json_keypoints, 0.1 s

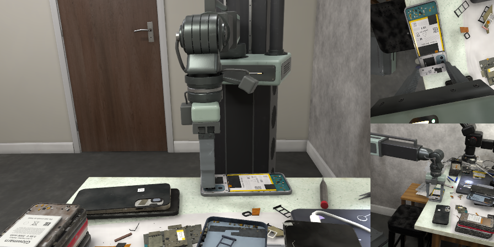R 751 181 31, 0 0 -100, 93 38 0, 70. Camera 1273 392 303, -86 -42 -29, -42 91 -5
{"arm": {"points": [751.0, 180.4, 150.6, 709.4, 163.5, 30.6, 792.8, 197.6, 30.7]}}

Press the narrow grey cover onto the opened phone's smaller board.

{"arm": {"points": [733.8, 229.0, 150.4, 695.4, 213.8, 30.4, 772.2, 245.2, 30.5]}}
